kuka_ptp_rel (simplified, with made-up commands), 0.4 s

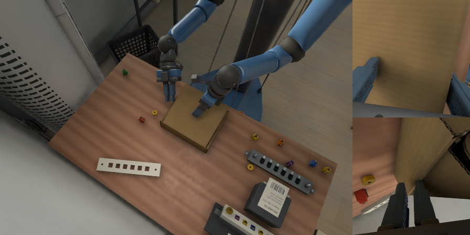R joints 3 -9 99 45 -53 -34, 520 -116 77, 63 53 -57, -40 85 34, 14. L joints -22 6 102 9 -93 117, 477 16 99, 18 -25 -95, -98 -7 -16, 94. Torso joints 721. Base. Camera 875 191 944, -32 -25 -92, -60 80 -1

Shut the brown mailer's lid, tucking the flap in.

L: PTP_REL {A1 0.08, A2 0.05, A3 -0.27, A4 0.16, A5 -0.14, A6 -0.02}
L: GRIP(93.6)
